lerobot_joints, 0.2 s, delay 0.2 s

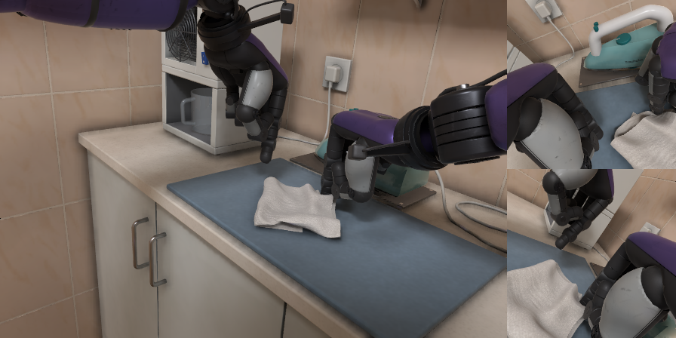R joints -57 127 43 104 16 -18 100, 926 -367 873, 36 21 -91, 88 25 41, 0, tips 37 77 141, 30 81 217, 11 76 130, -17 70 116, -39 68 105. L joints 101 -17 -91 28 -94 61 -151, 972 -231 924, -14 -9 -99, -93 36 10, 0, tips 36 -77 140, 30 -84 218, 11 -76 130, -18 -70 116, -39 -68 105. Torso joints 342. Camera 169 -255 1204, 93 5 -37, 8 -99 7
{"right_j1.pos": -57.1, "right_j2.pos": 127.1, "right_j3.pos": 42.8, "right_j4.pos": 103.7, "right_j5.pos": 16.1, "right_j6.pos": -18.0, "right_j7.pos": 99.8, "right_grip.pos": 0, "right_thumb_x.pos": 36.6, "right_thumb_y.pos": 76.7, "right_thumb_z.pos": 140.6, "right_index_x.pos": 30.5, "right_index_y.pos": 81.4, "right_index_z.pos": 217.2, "right_middle_x.pos": 11.2, "right_middle_y.pos": 76.3, "right_middle_z.pos": 129.7, "right_ring_x.pos": -17.5, "right_ring_y.pos": 70.2, "right_ring_z.pos": 115.9, "right_little_x.pos": -39.0, "right_little_y.pos": 67.6, "right_little_z.pos": 104.6, "left_j1.pos": 101.0, "left_j2.pos": -17.0, "left_j3.pos": -90.8, "left_j4.pos": 27.9, "left_j5.pos": -94.1, "left_j6.pos": 61.0, "left_j7.pos": -151.4, "left_grip.pos": 0, "left_thumb_x.pos": 36.4, "left_thumb_y.pos": -77.1, "left_thumb_z.pos": 140.4, "left_index_x.pos": 30.0, "left_index_y.pos": -84.2, "left_index_z.pos": 218.1, "left_middle_x.pos": 11.0, "left_middle_y.pos": -75.8, "left_middle_z.pos": 130.0, "left_ring_x.pos": -17.8, "left_ring_y.pos": -69.9, "left_ring_z.pos": 115.7, "left_little_x.pos": -38.6, "left_little_y.pos": -68.2, "left_little_z.pos": 104.7, "t1.pos": 341.8}

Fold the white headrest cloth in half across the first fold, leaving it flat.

{"right_j1.pos": -57.5, "right_j2.pos": 127.2, "right_j3.pos": 43.2, "right_j4.pos": 103.7, "right_j5.pos": 16.0, "right_j6.pos": -18.2, "right_j7.pos": 100.0, "right_grip.pos": 0, "right_thumb_x.pos": 37.2, "right_thumb_y.pos": 77.0, "right_thumb_z.pos": 140.3, "right_index_x.pos": 29.3, "right_index_y.pos": 85.4, "right_index_z.pos": 218.4, "right_middle_x.pos": 11.2, "right_middle_y.pos": 76.2, "right_middle_z.pos": 130.4, "right_ring_x.pos": -17.4, "right_ring_y.pos": 70.2, "right_ring_z.pos": 116.4, "right_little_x.pos": -39.3, "right_little_y.pos": 67.5, "right_little_z.pos": 104.4, "left_j1.pos": 101.0, "left_j2.pos": -17.0, "left_j3.pos": -90.8, "left_j4.pos": 27.7, "left_j5.pos": -94.0, "left_j6.pos": 61.0, "left_j7.pos": -151.5, "left_grip.pos": 0, "left_thumb_x.pos": 36.4, "left_thumb_y.pos": -77.2, "left_thumb_z.pos": 140.3, "left_index_x.pos": 29.9, "left_index_y.pos": -84.1, "left_index_z.pos": 218.4, "left_middle_x.pos": 11.0, "left_middle_y.pos": -75.8, "left_middle_z.pos": 129.9, "left_ring_x.pos": -17.7, "left_ring_y.pos": -69.9, "left_ring_z.pos": 116.1, "left_little_x.pos": -38.5, "left_little_y.pos": -68.3, "left_little_z.pos": 104.6, "t1.pos": 341.7}
